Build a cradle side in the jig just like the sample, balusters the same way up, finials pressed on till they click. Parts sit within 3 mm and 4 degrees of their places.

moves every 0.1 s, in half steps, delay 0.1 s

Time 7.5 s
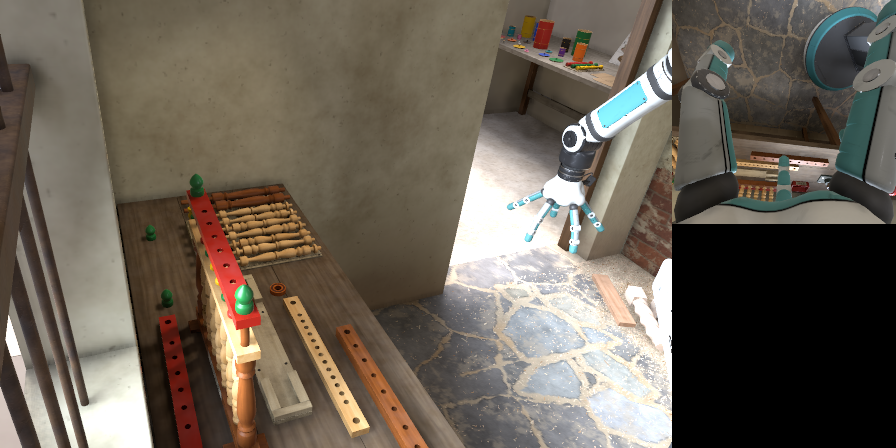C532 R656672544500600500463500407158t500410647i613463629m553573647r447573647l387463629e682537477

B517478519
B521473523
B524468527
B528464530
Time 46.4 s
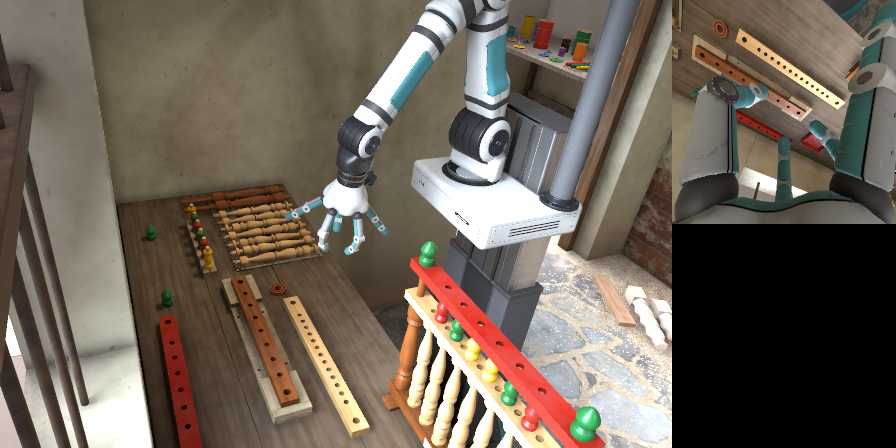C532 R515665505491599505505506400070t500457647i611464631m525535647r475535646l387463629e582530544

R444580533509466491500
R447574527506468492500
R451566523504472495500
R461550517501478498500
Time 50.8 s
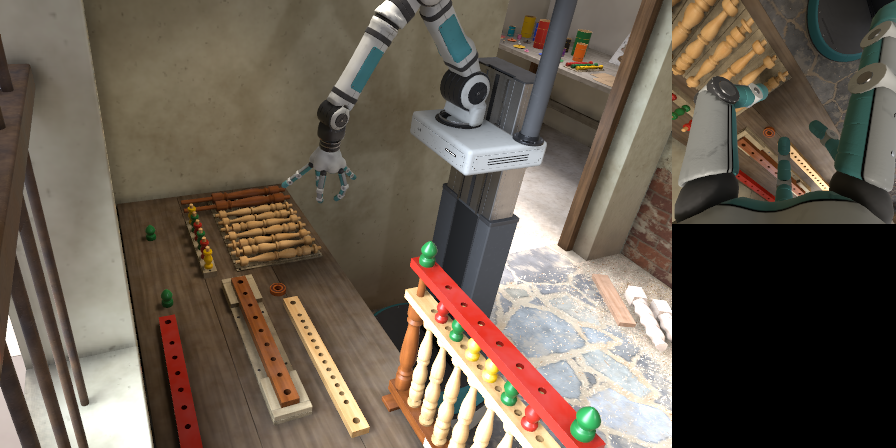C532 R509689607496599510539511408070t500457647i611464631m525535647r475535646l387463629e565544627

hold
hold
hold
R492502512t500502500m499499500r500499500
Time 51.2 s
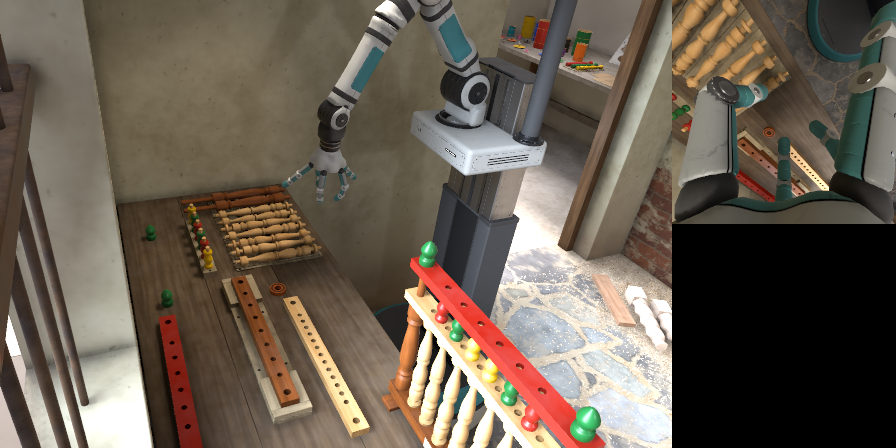C532 R509689607496599510539511408070t500457647i611464631m525535647r475535646l387463629e565543627

R481508524501502498500t500505500m497496500r502496500
R465516545503504495500t500508500m495493500r504493500
R448522561503504493500t500505500m497496500r506492500
R439528570501504494500t500505500m497496500r503496500
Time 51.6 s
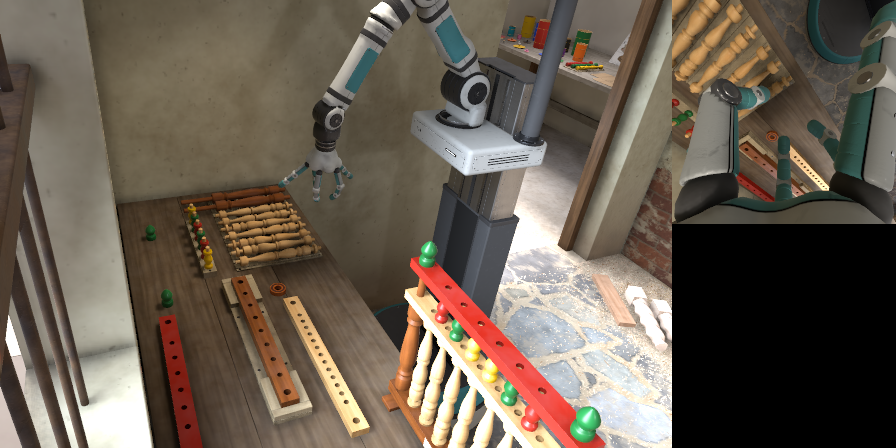C532 R505691612498599511538511408061t500462647i611464631m523532647r477532646l387463629e561546629

R436530576501504494500t500502500m499498500r501499500
R436530578501504494500t500508497i501500499m496494498r503496498l501501501
R434530577500502496500t500501500i502499498m499499500r501499500l500501500
R435530575499502497500t500503499i502499498m498498499r502498499
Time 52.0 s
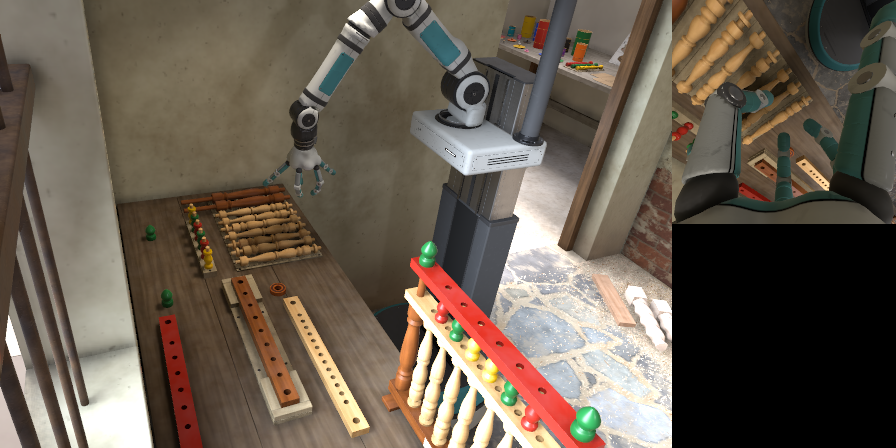C532 R492698627504599511536509407050t500468646i611464631m520527646r480527646l387463629e549554635

R436530576t500508497i499500500m495493497r505494497l504501503
R436530576501500498500t500499500i501500498m501500500r500501500l500499500
R435530575498498499500t500503499i500500499m498497499r502497499l502500502
R436532573t500495502i504499496m502503502r498503502l498499498
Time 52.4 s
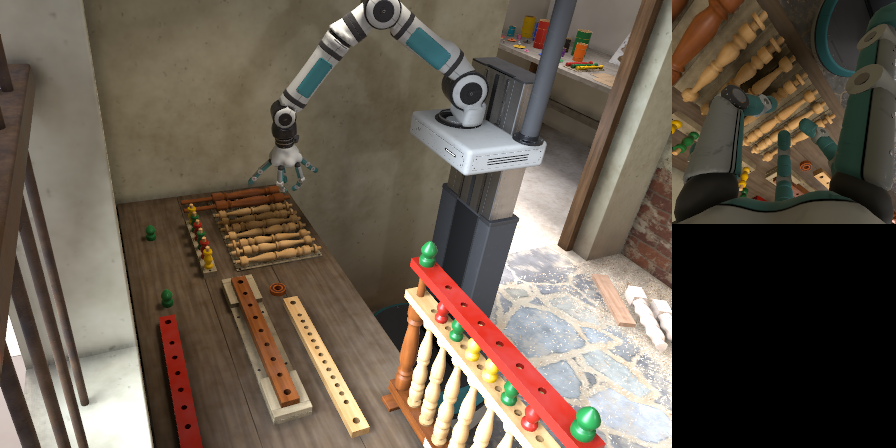C532 R477705644507599511535508407039t500473644i609465633m516523645r484523644l389464631e539564643

R437532574499498502500t500496502i506498494l499500499
R437532574t500496502
R437532574500498504500r499501501
R437532574499496506500i504499496m501501500
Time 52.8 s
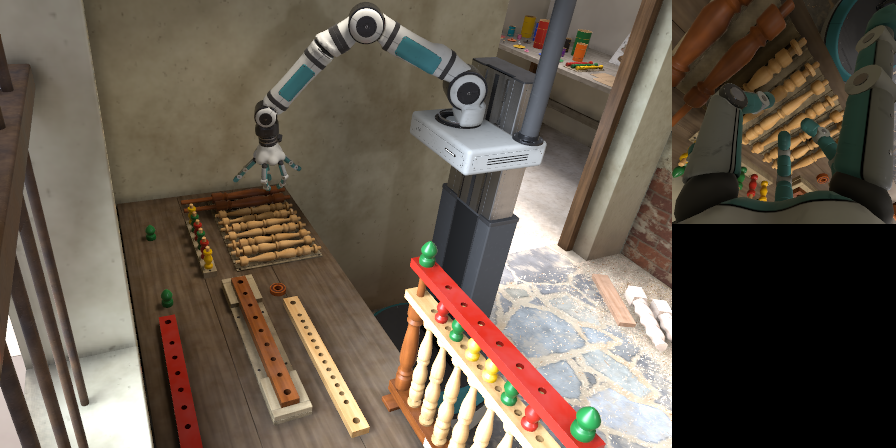C532 R463712660507599509536506407046t500468646i609465632m518525646r482525646l388463630e531577652

R437532574499496506500
R437532574500498509500
R438532572500498509500
R447526563502498510500
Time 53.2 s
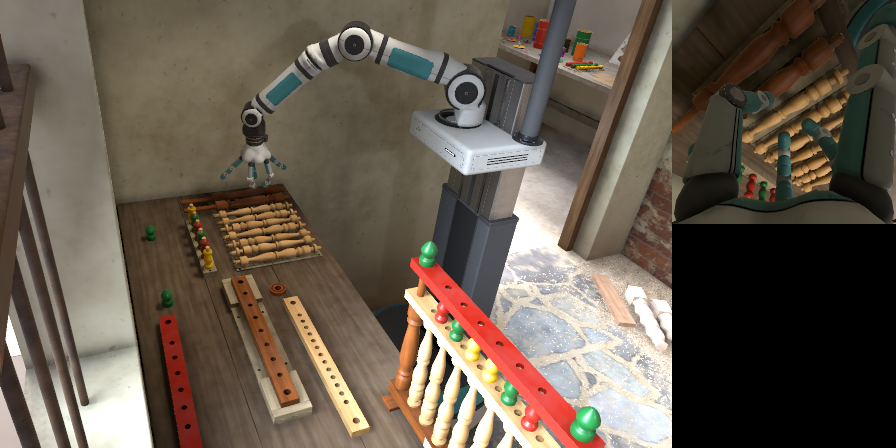C532 R449719676503600509538507408048t500468647i610465632m519526646r481526647l388463629e526592661

R455522551502498510500
R470514534500500509500
R483508521502500505500
R493500510
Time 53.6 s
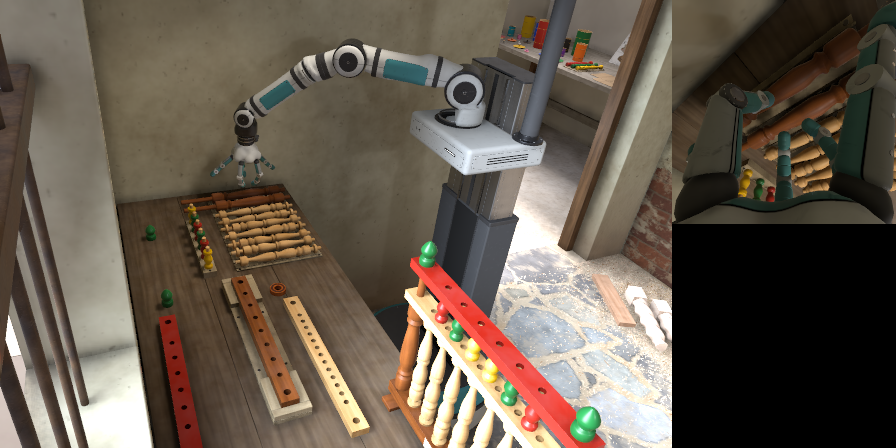C532 R439725687497600509539509408048t500468647i610465632m519526646r481526647l388463629e524605666

R499498502501500503500
hold
hold
hold
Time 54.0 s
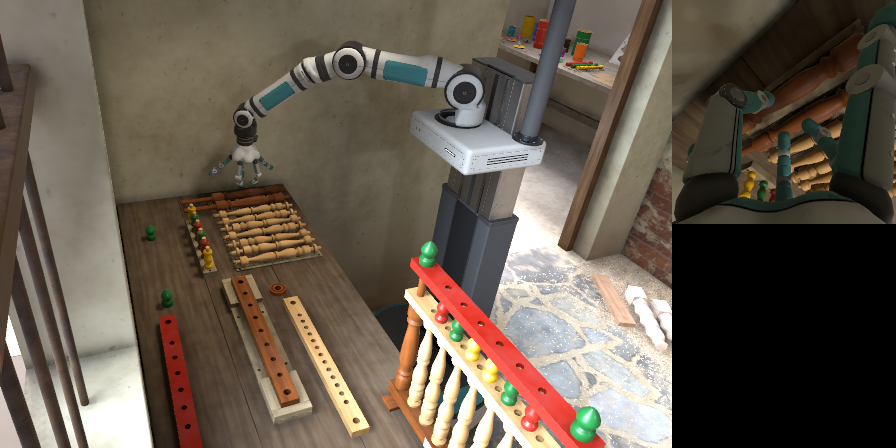C532 R438725689496599510539510408048t500468647i610465632m519526646r481526647l388463629e524606667

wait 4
R502496496
hold
hold
hold
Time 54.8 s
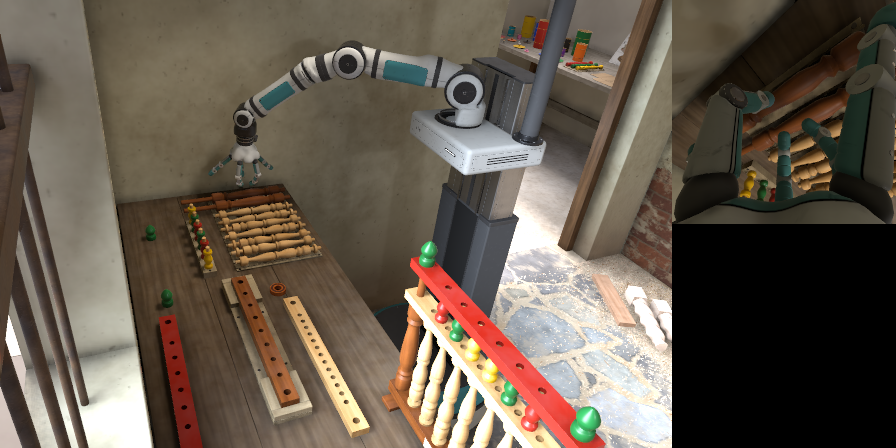C532 R438725688496599510539511408048t500468647i610465632m519526646r481526647l388463629e524606666

R504510500
R504524500
R504540500
R502550501
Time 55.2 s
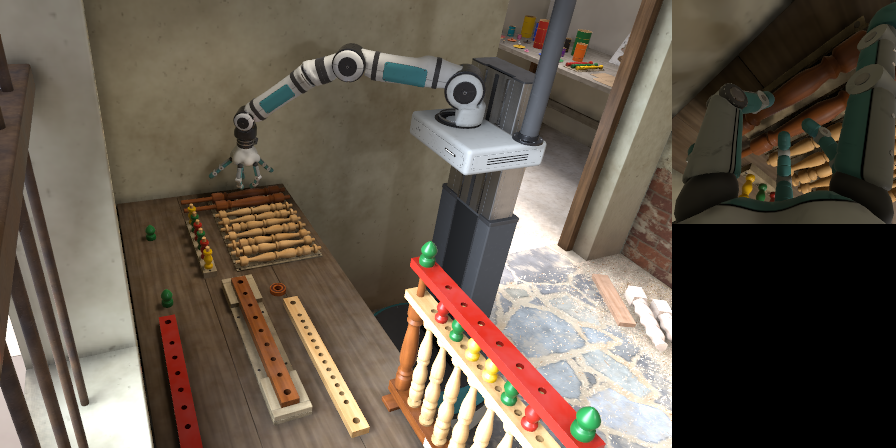C532 R438729688496599510539511408048t500468647i610465632m519526646r481526647l388463629e524608667

R501550503500500500500
R503544504
R504530502
R502518501
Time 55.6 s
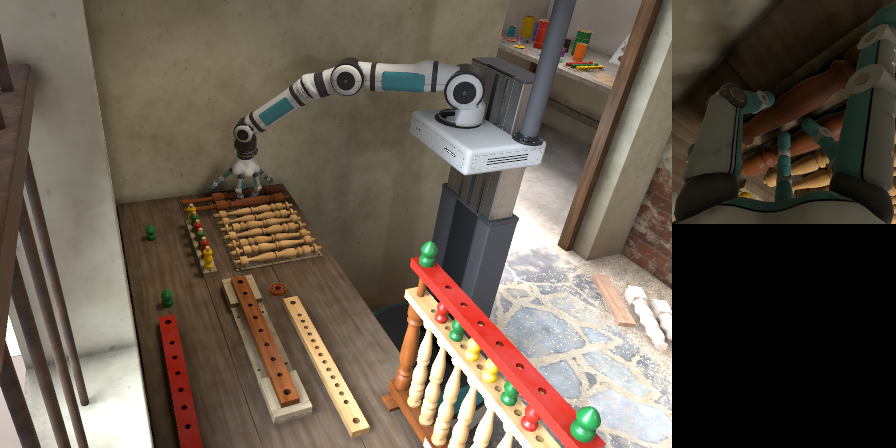C532 R438739689496599510539510408047t500468647i610465632m519525646r481526647l388463629e524619667

Rm500502501
Rm500504501
Rt500503500i503499497m499502502r502497500
Rt500507500m497499502r504494500
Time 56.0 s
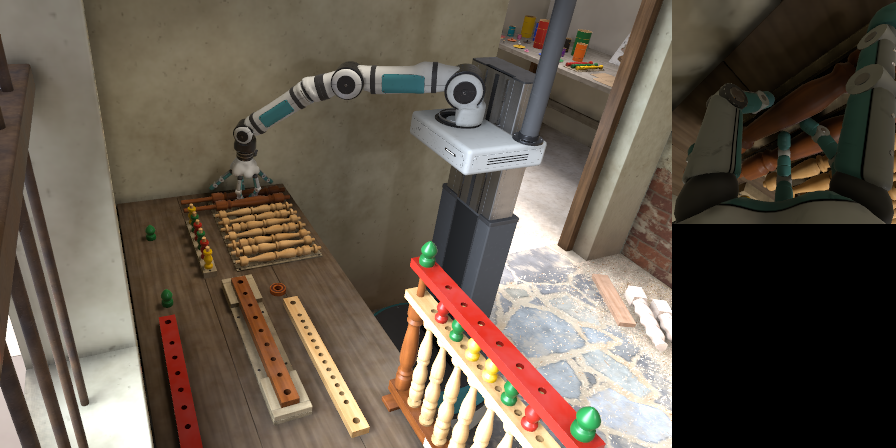C532 R437740690496600509539510408045t500468647i610465632m518521645r481526647l388463629e524622667

Rt500510500m495497501r506492500
R504504497t500511500m493495501r507491500
Rt500499500m499502501r503495500
Rt500503498m499499499r501499499
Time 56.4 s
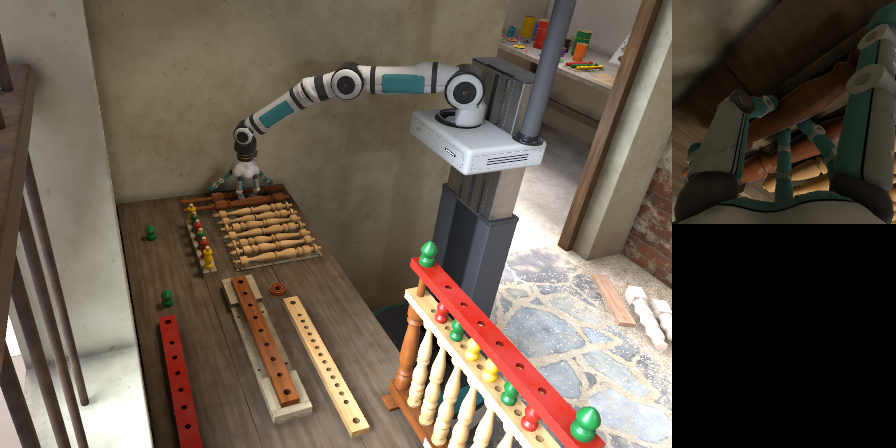C532 R438741689496599509539510408031t500475648i610465632m514520648r487518647l388463629e524622667

Rt500516492i501499499m494490494r505491494l502501502
Rt500528484i499500501m489484489r511484489l506502505
Rt500536475i496501504m484477482r515477482
Ri493502505m485476483l506502505
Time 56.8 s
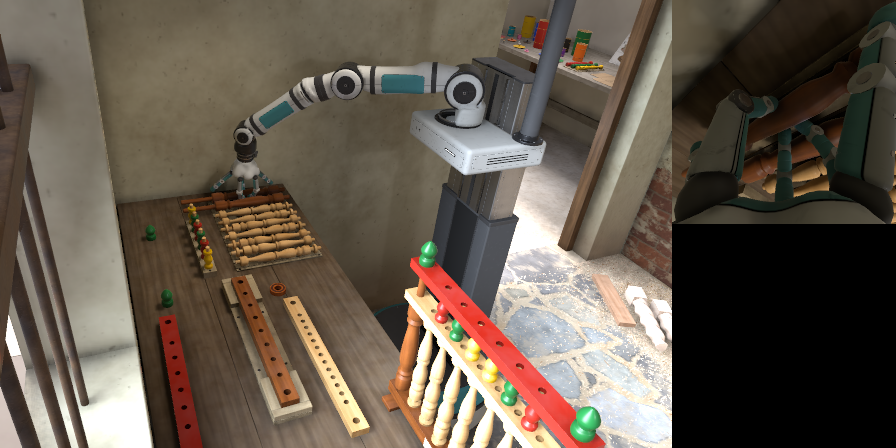C532 R438741689496599509539510408027t500476647i609464632m512518646r490517645l391465632e524622667

Ri493502505m488476484l506502505
Ri494502505m490476484r511476484l506502505
Rt500534477i494502504m491476485l506502504
Ri494502504r509476485l506502504
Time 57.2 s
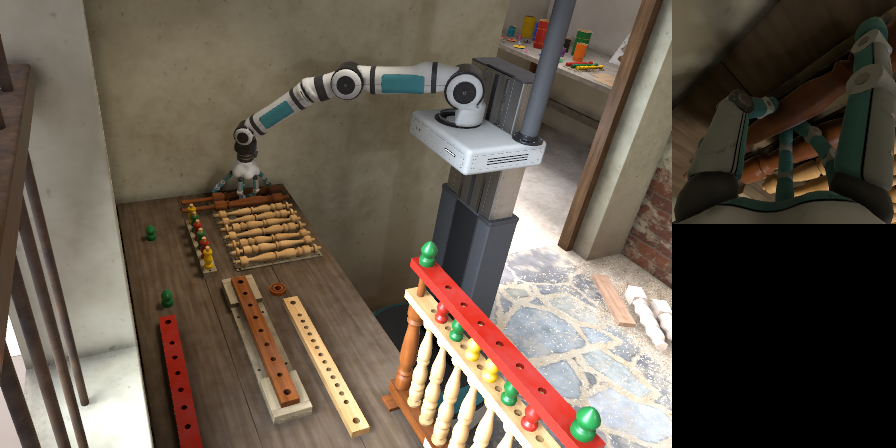C532 R438741689496599509539510408025t500476646i602467639m509517645r492517645l398467638e524622667

Rm492475485l506502504
R504492497i496501502r508475484l506502504
R504484497
R503468495t500534476i496501502m493474484
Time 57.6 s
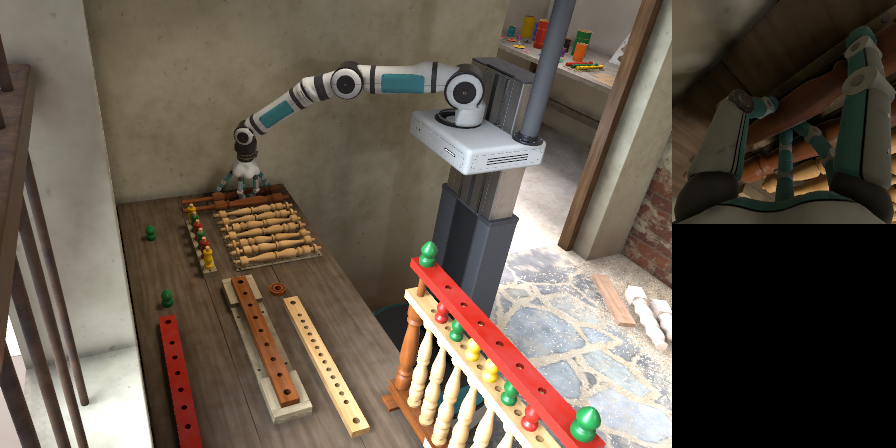C532 R438741689496599509539510408025t500476646i595469642m509517645r491516645l405469643e524622667

R503448493i496502502m494474484r508475484
R508434475499498502500
R520428445498496504500i497502502m495474484r507475484
R530432421498496508500
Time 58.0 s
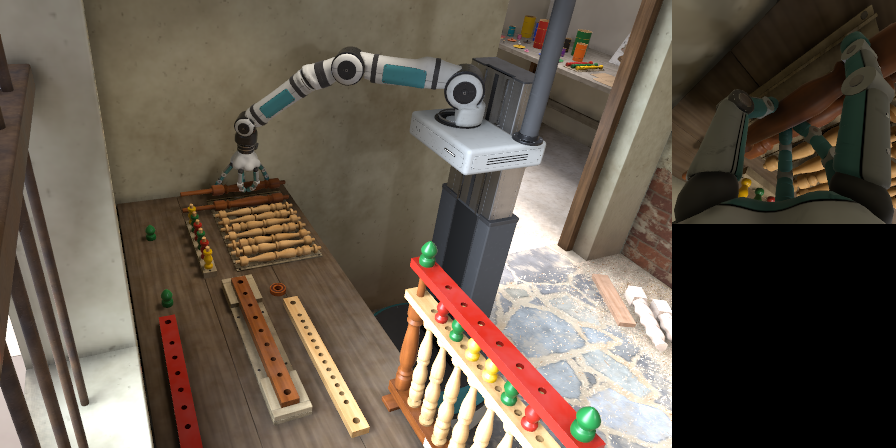C532 R439730685495599509539510409025t500476646i592470644m509517645r491516645l407470644e524611666

R536440408497496512500i498501501m496474485r506475485
R538452403495496515500
R540458399494496517500
R543464398493494519500m497473485r505475485
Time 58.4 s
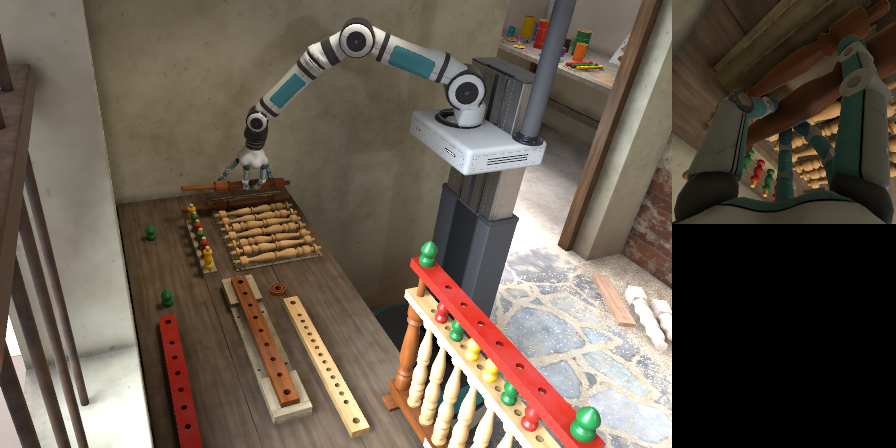C532 R445719665485599506541512410025t500476646i589470645m510517645r491516645l407470644e527587657

R541468398492494521500
R541474398491496522500i500501500r504475486
R539478397491494522500t500535476m498473486
R539480397490492522500
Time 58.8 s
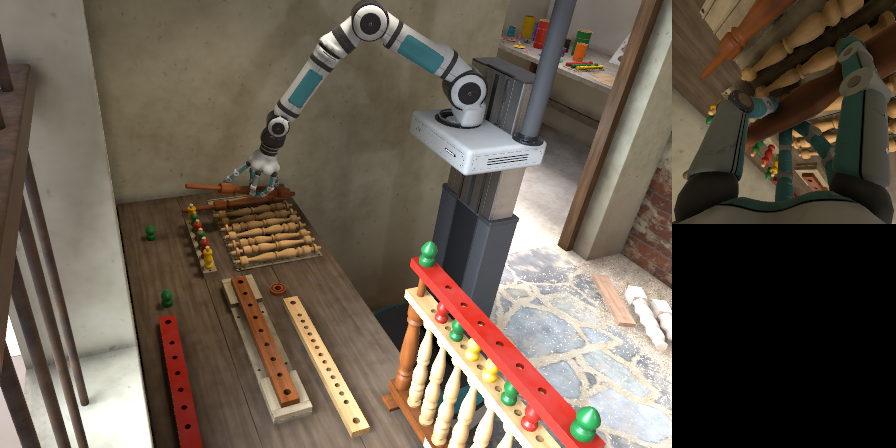C532 R453713643469595500542514411025t500476646i589470645m510517645r491516645l407470644e533572647

R537482396488492521500m499473485r503475486
R539484397488492521500
R538486394489490519500
R539488392487490518500t500535475m500473485r502474486
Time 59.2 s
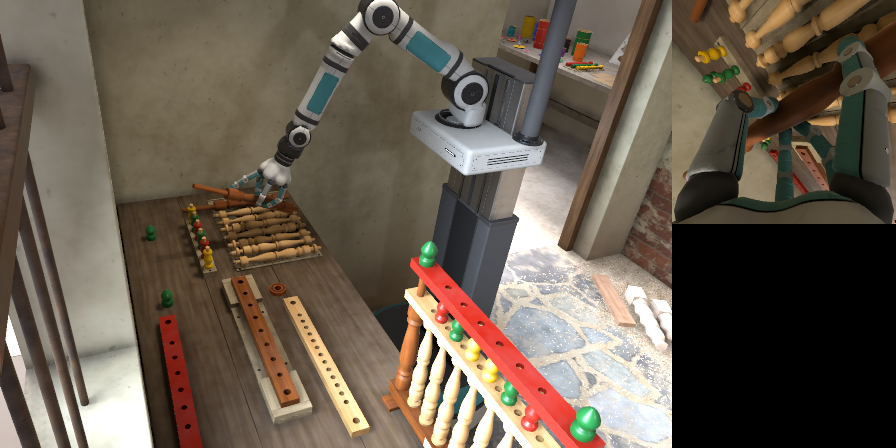C532 R460709620454588491546515412025t500476647i589470645m510517645r491516645l407470644e539566637

R539490392487490518500
R538490394487488518500m501472486r501474487
R537490396485486517500
R539490397485486517500
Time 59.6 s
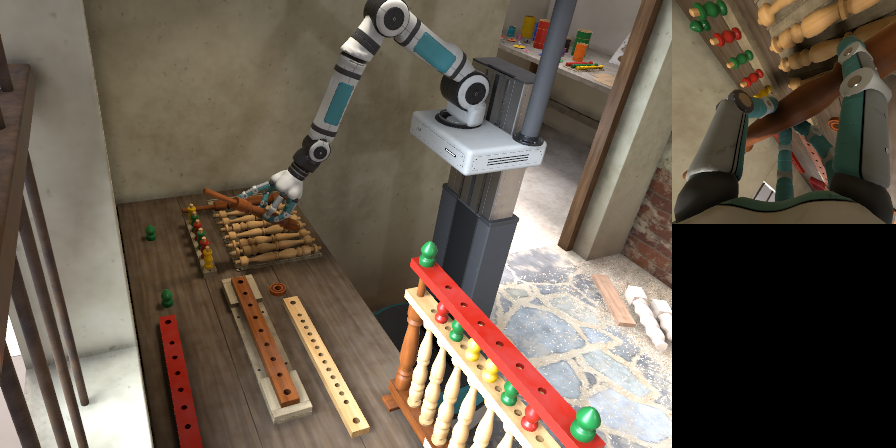C532 R468707596444580479551513415025t500476646i589470645m510517645r490516645l407470644e543564626

R538492398486486515500m502472486r500474487
R538492398484486514500
R536492398484486514500
R538492398484486514500m503472486r499474487
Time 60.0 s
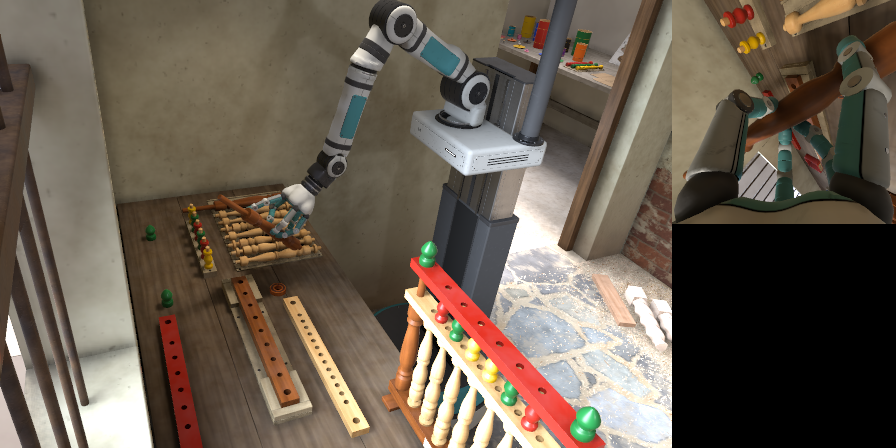C532 R475705573438570465558510419026t500476646i589470645m511517645r490516645l407470644e546566615

R538490398482484514500
R538490398482484514500
R538490398482486514500m504472486r498474487
R538490398480486513500
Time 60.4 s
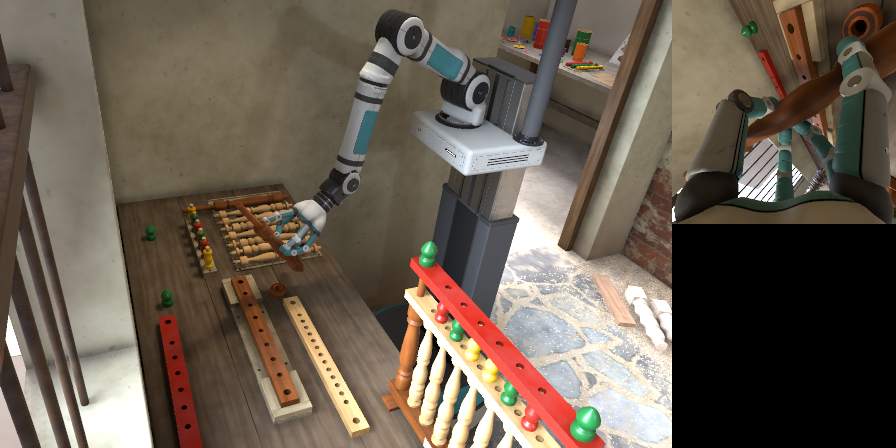C532 R483704549436558450565508425026t500476647i589470645m511517645r490516645l407470644e550570604

R540490399480486513500
R539488401480486513500m505472487r497474488
R537486400480486513500
R537488400479486512500
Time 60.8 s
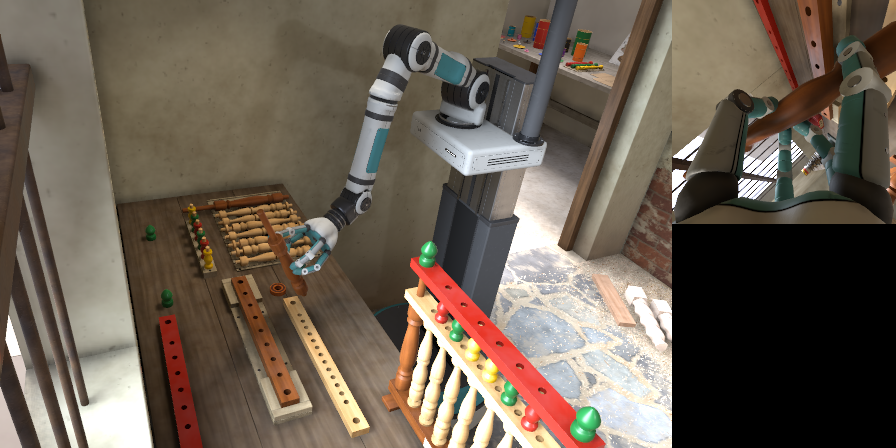C532 R491701526437544437572504431026t500476647i589470645m511517645r490516645l407470644e555577593

R538488398477486511500r496474488
R538486398476486513500
R537486400476488513500
R536486399474488512500
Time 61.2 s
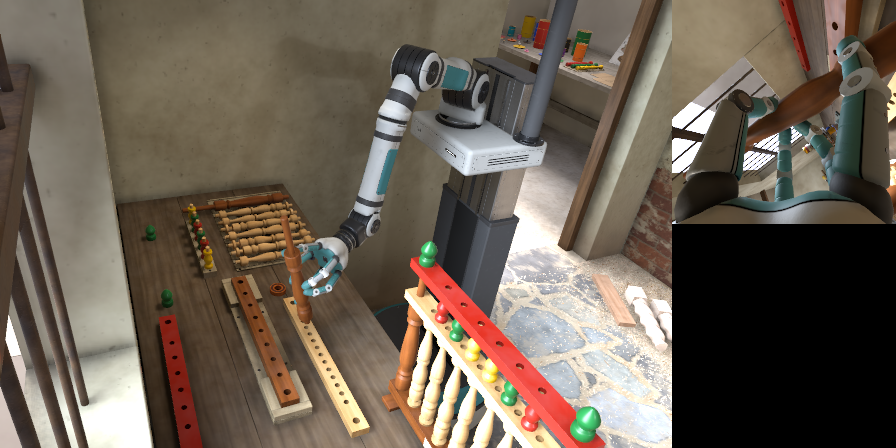C532 R499699503440527424579500438026t500476647i589470645m511517645r490516645l407470644e560586584

R534484399472488513500m506472487r495473488
R528486405473488514500
R520492414477490511500
R507498435483494507500
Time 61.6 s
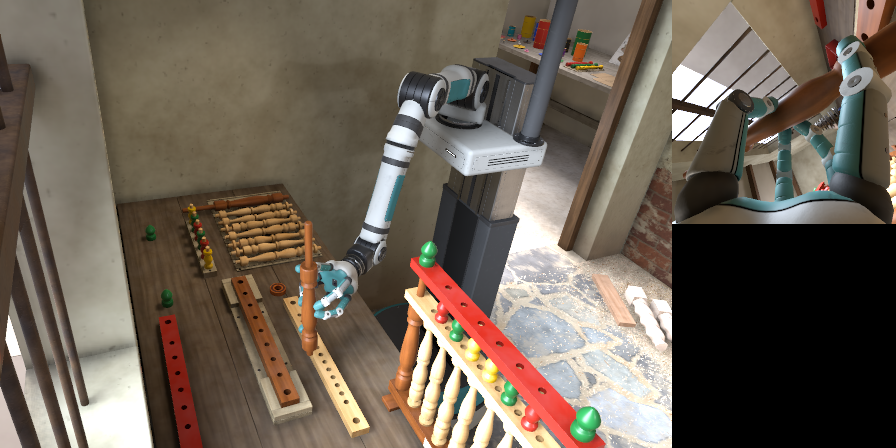C532 R505696481445506416584497445026t500476647i589470645m511517645r490516645l407470644e565600576

R498506463
R493506488
hold
hold
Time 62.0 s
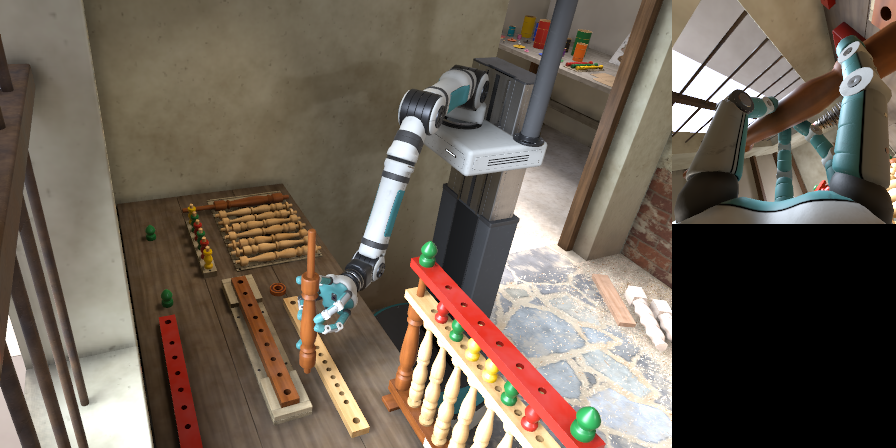C532 R505697473447501415585496447026t500476647i589470645m511517645r490516645l407470644e566610574

hold
hold
R499496502
hold
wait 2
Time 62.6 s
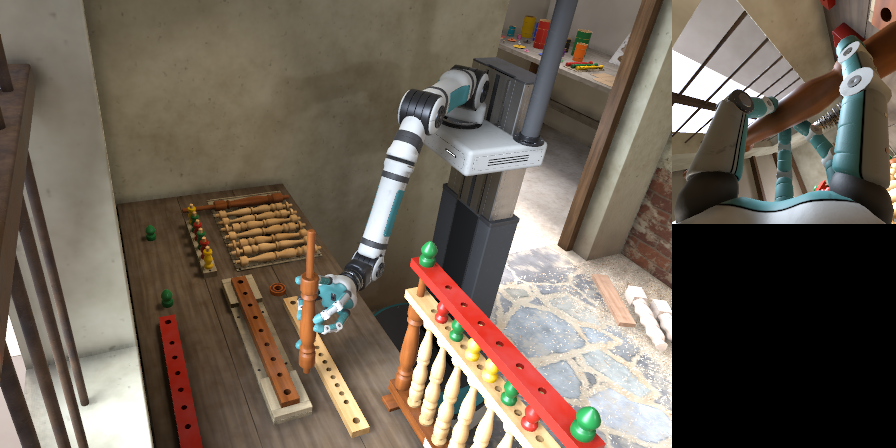C532 R505697473447501415585496447026t500476647i589470645m511517645r490516645l407470644e566610574

hold
hold
R502496505
hold
R500496504
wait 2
R497496496
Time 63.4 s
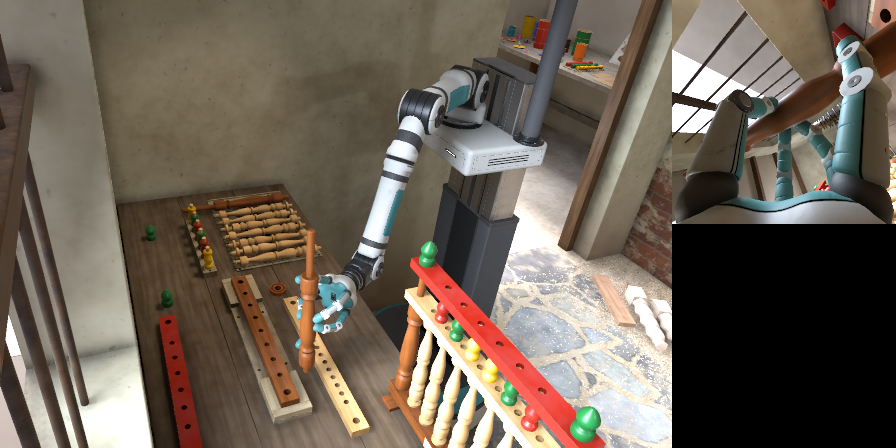C532 R505697473447501415585496447026t500476647i589470645m511517645r490516645l407470644e566610574

R492496489
R486496478
R480496468501500503500
R476496462
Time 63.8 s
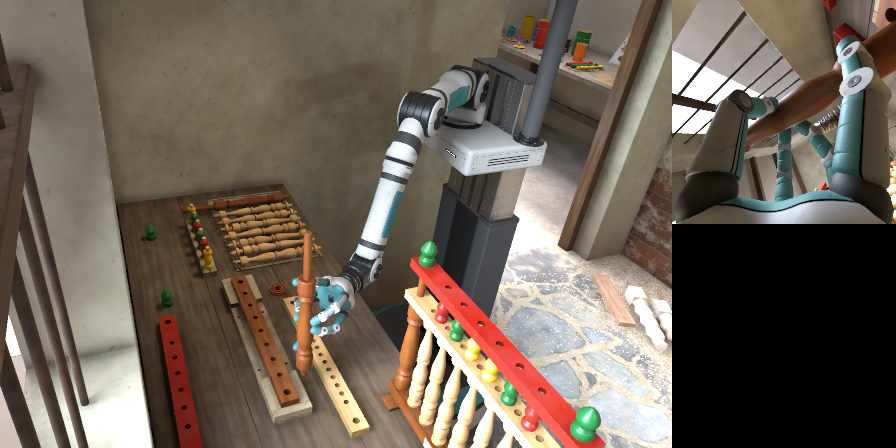C532 R503697470447501415585496447026t500476647i589470645m511517645r490516645l407470644e566612574

R476498462502500501500
R477496464504500502500
R481494471t499536474m507473488r495473487
R486496482
